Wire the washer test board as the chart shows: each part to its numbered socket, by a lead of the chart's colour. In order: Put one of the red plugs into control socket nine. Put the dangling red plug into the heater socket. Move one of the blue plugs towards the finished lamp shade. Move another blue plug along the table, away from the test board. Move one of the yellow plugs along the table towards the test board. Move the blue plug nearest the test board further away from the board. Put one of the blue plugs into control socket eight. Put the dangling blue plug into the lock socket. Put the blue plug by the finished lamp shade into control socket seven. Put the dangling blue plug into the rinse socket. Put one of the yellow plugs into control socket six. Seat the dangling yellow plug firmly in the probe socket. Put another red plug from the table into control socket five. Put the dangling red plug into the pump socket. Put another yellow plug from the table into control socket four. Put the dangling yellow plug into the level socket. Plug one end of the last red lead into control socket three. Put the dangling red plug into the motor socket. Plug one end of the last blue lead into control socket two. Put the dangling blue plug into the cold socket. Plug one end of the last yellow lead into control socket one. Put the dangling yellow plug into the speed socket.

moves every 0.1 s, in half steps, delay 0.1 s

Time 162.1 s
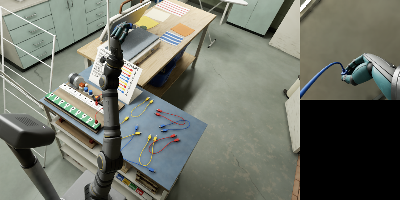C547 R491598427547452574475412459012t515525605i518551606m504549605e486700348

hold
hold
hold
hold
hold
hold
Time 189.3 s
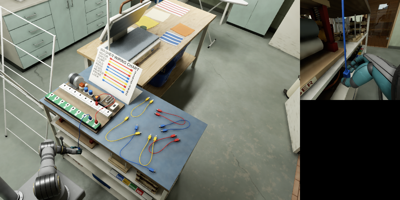C547 R408879456536568564588500452025t513520604i517558605m503558605e390784400

Rt500504500i500496500m500495500
Rt500504500i500496500m500495500
Rt500504500i500496500m500495500
Rt500499500i500496500m500499500
Rt500504499i500498499m500499499
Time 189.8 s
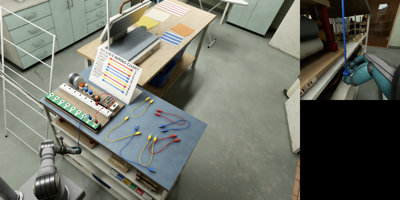C547 R408879456536568564588499452015t513525605i517553605m503551606e390784400

Rt501512496i500495498m501497498
Rt502519494i500492497m501495498
Ri500491497m500494498
Ri500490496m500493497
hold
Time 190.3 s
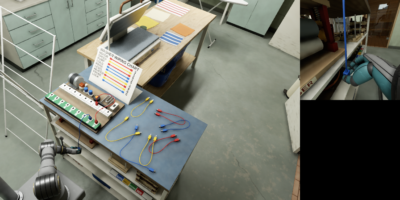C547 R408879456536568564588500452012t513527604i518552605m504551606e390784400

Ri499490497
hold
hold
R500498498
R498492491
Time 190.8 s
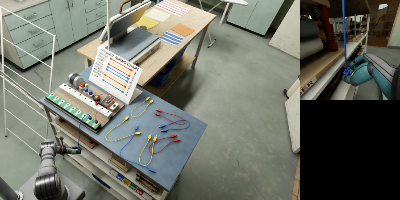C547 R408879456536568564588499452012t513527604i518552605m503551605e390784400

R490480480500502500500
R488460467500504500500
R490436457498510500500
R503410456496518499500
R519382457496526499500
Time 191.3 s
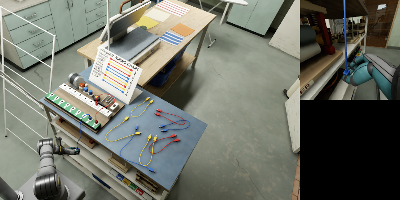C547 R407874452537568564587499450012t513527604i518552605m503551605e389777402

R532360459494532497500e524364511
R544346462496534497500e532358502
R550342461496534497500e538360491
R554340462496534497500e547362479
R560340465496532497500
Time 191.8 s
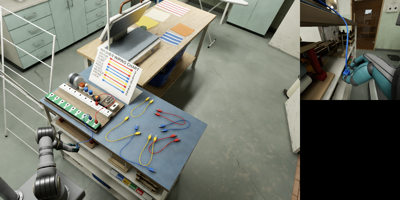C547 R412847444549569554576497435012t513527604i518552605m503551605e393750404

R563340468496530497500
R570344475498526498500
R576346484498522500500
R586350497500518500500
R596356511500514500500
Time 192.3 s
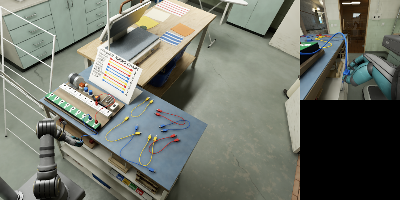C547 R425816437558569543562496422012t513527604i518552605m503551605e404725395

R601364526
R606372543500502500500
R604382561502494500500
R601392579502484502500
R590406601504474503500
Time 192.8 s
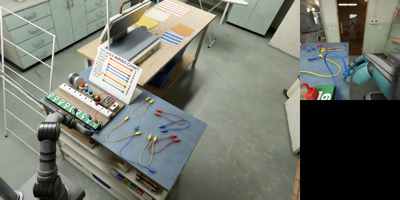C547 R445789443560570540558496419012t513527604i518552605m503551605e413712383

R576422621504464503500
R561440638502456500500
R544456651502448500500
R530474649502446498500
R518492636502450498500
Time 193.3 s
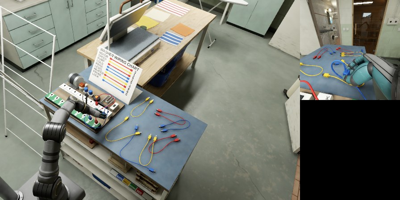C547 R459773467547570553576498434012t513527604i518552605m503551605e418714385

R510512606502460498500
R504534572502472498500
R500546541502482498500
R500550518
R499540506
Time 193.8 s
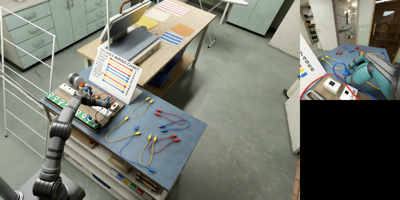C547 R462776488533570564590498456012t513527604i518552605m503551605e421722393

R500526502
hold
hold
hold
hold
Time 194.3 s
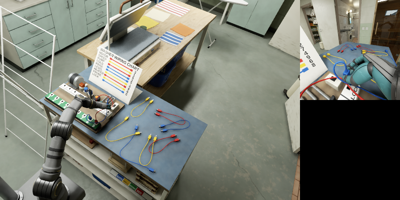C547 R461781489532569565591498458012t513527604i518552605m503551605e421724394

R501510496502500498500
R501520496503502496500
R499532496503502494500
R499538496503502494500
R499538496503500494500
R501534496
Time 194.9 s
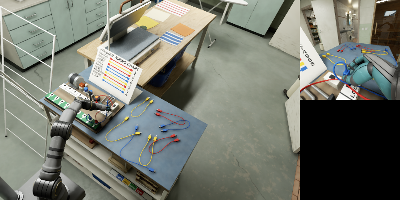C547 R461785488534567565590496457012t513527604i518552605m503551605e420725396

R500526498
R500520498500500498500
R500516498
R500512498
R502508500
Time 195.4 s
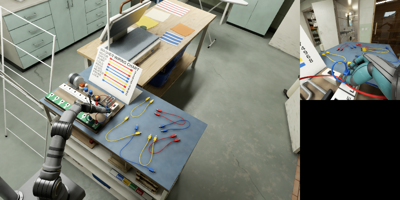C547 R461791488536566566590495457012t513527604i518552605m503551605e420727397

R502506500
hold
hold
hold
R500510500t503524490i499484493m500490495
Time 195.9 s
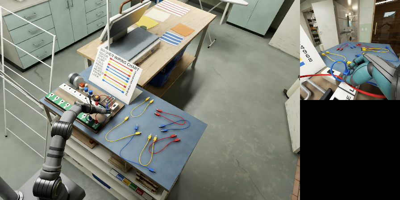C547 R461792488536566566590494457012t513527604i518552605m503551605e420728397

R498516502t504532484i499478490m501487494
R498524502t504533483i499478489
R495528503m500486494
R497530504m499486493
R495532505500500502500
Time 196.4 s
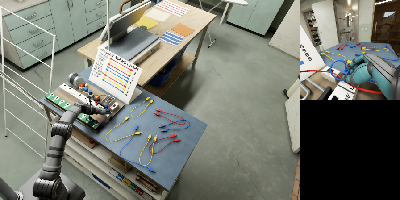C547 R461794488536565566590494456011t515528604i519551605m503551605e420729398

R495530507t503534482m502486494
hold
hold
R499518504
R501514504
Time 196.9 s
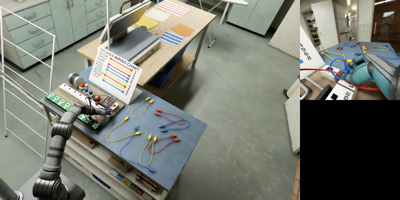C547 R461795488537565566590494456010t517529604i520553605m504552606e419731399

R501508504
R502500502e494496499
R502496502
R502494502
hold
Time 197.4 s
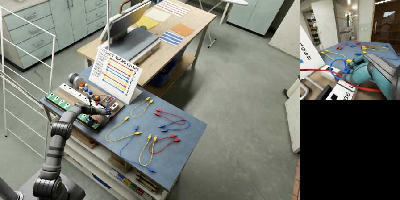C547 R461795488536566566590494456010t516529604i520553605m504551606e419730398

hold
Ri497475489m501484493
hold
hold
Rt502530484i499478490m499486493
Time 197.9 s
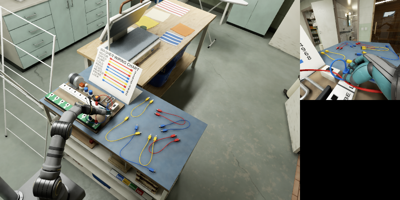C547 R461795488536566566590495456010t515529604i517552605m506551606e419729398

Rt500515494i500490496m498494496
Rt498497500i500503500m499505499
Rt498490501i500508500m499509500
Rt498488501i500508500m499509500
R502500498i500506500
Ri500502500m500502500
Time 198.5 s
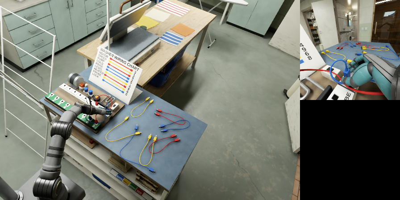C547 R461795488536566566590495457028t513519605i518560605m504560606e419729398

Rt500497500
Ri500499500m500499500
hold
R499496494
R492488486
R489476475t500500499
R484462466t500502500
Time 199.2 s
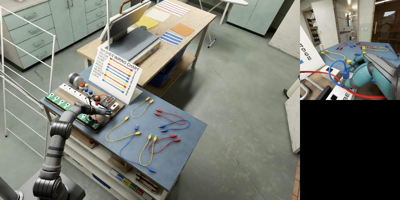C547 R460794487536566566590495456032t513516605i518561605m503561606e419728398

R490446459498498498500
R500434457497496493500
R528434452495490485500
R565440448493482474500
R599454440487472465500
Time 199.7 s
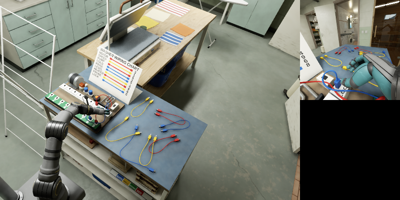C547 R460783479537565567591490460030t513518605i518561605m503561606e418718390

R625470433479462459500
R633488424472454458500
R632502418465450459500
R623512414459448461500
R615520412454448463500
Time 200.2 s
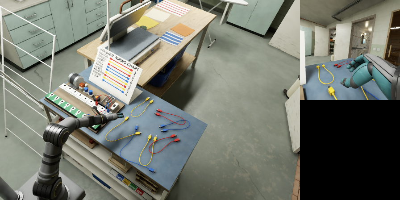C547 R484778465536566566591460491030t513518605i518561605m503561606e422710380

R608524409452448464500
R600528407450448466500
R594530404450448466500
R588530403450448464500
R585530400452448464500
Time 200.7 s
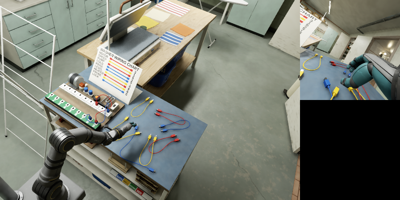C547 R505783446532578554573444538030t513518605i518561605m503561606e432707372

R581530398454446464500
R577528397456444467500
R574528394456442467500
R568526393455440471500
R564524392454440473500
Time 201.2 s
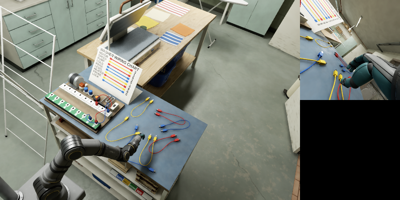C547 R522789425535584540538448577030t513518605i518561605m503561606e443709365

R558520391454438477500
R554518392451440480500
R547516395450442486500
R542512402449446490500
R533510415453454493500
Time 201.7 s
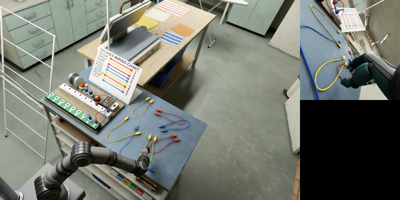C547 R533793403534590526494474596030t513518605i518561605m503561606e454715361

R526506432460462494500
R518504451470474496500
R512502468480482498500
R507502483488490500500
R504500493
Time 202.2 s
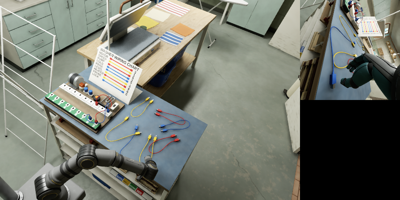C547 R537794391532594512472497596030t513518605i518561605m503561606e459721361

R503500496496498499500
R500500500
hold
hold
hold
hold
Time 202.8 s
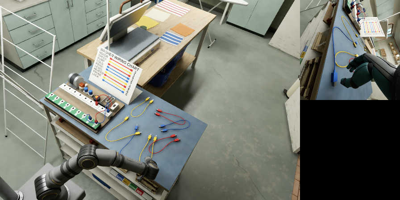C547 R537794390533594510470500595030t513518605i518561605m503561606e460721361

R498500502
hold
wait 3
R502504500500516500500
R502508502500532500500
R503512505500548500500
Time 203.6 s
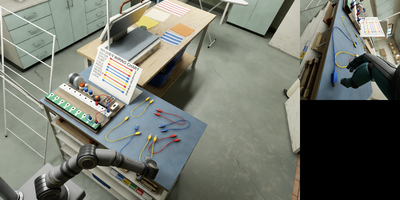C547 R537795390533594510472500596030t513518605i518561605m503561606e460721362

R503514505500558500500
R505518505500566500500
R505520505500570500500
R505522505500570500500
R505524505500566500500
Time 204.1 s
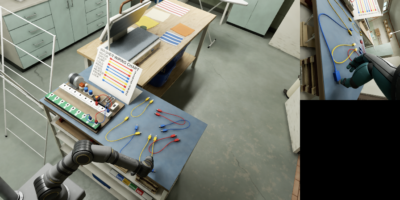C547 R538798391534594497511500599030t513518605i518561605m503561606e453716364

R506530503500552500500
R504536503498536500500
R502538502
R500534502500508500500
R500526500
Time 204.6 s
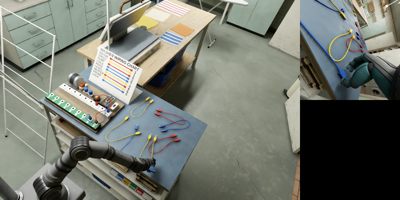C547 R539804391530594485544500590030t513518605i518561605m503561606e451716368

R500520500
R500512500
hold
R500502500
hold
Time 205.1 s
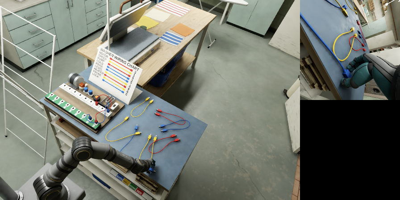C547 R539808391530594485545500589030t513518605i518560605m503561606e452717369

hold
Rt500503500i500497500m500497500
Rt500505500i500495500m500494500
Rt500505500
Rt500505500i500494500m500494500
Rt500504500i500494500m500494500
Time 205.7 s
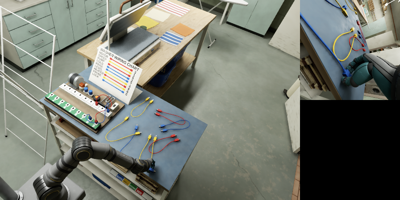C547 R539808391530594486545499590021t513523605i517557606m503555606e452717368

Rt500504500i500493500m500494500
Rt500505500i501493500m500494500
Rt500500499i501492499m500500499
Rt500505498i500495498m500497498
R500504498498500500500t501512496i499492497m500495497
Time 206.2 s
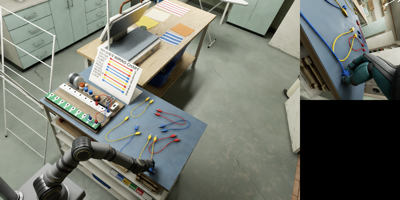C547 R539808391530594486545499590014t513524605i518551606m503551606e452717368

Rt502519494i499490496m500493498
Rt502520494i499489496m501493498
Ri500488496
Rm501493497
R502502500
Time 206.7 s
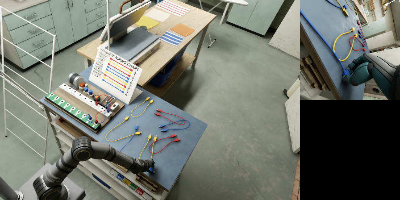C547 R539808391531594485545500590012t513526604i518551606m504550606e452717369

hold
hold
hold
R500486500
R497468504502500500500
R489444512506500501500t502516495i499490496
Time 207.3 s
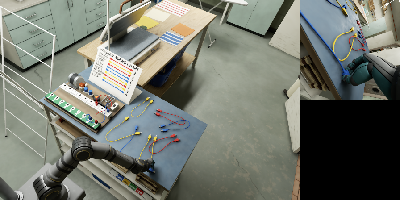C547 R539808391531594485545500589012t513526605i518550606m504550606e452717369

R477430524514498503500t501513496i499492497m499494497
R458416547526496503500t501514496
R442406566538492503500
R427396581548492503500
R418388586555490503500t501516495i499491497
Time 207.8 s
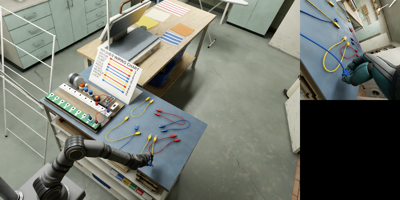C547 R533794398530595497543490590012t513525605i518550606m503549606e445710365

R418380584559492501500t502518494i499489496
R422372576562494498500t502520493m501493497
R433362562566498495500i499488496
R441354552569502493500t502519493
R454346538571506491500
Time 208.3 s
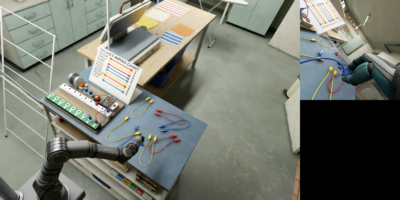C547 R518770415530588536539454580012t513526605i517550606m503549606e432701355

R462340527571508490500
R472336517574512488500
R480334510574514486500
R485334503574516484500
R488334498574518484500
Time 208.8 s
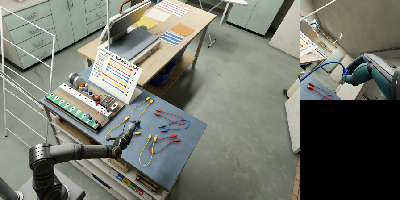C547 R510736422539558571538419546011t514526604i517551606m503549606e420698345

R485334495576520484500
R483336493576520486500
R480342490574518488500
R478352489569516491500
R478376489558514493500
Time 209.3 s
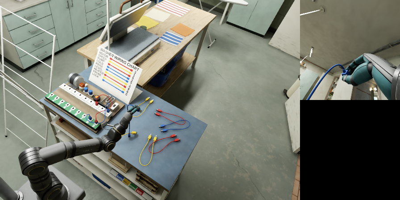C547 R507702421553512584531405494011t514526604i517551606m503549606e415697341

R479404492547512497500t500518493i500488495
R485436495533508498500
R490458498521504498500t500516495i500490496m500494498
R496478499t501514496i500492497m500495498
R500488500504502499500
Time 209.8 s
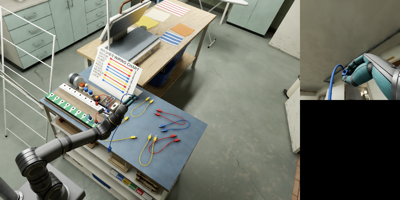C547 R503682420559485579527411463012t512525604i518550605m503550606e413697340

hold
R502498500502500500500i499493498
hold
hold
hold
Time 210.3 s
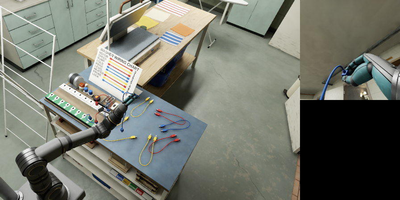C547 R503680419559482579526412461012t512525604i517550606m503550606e414697341

hold
hold
hold
R504502501
hold
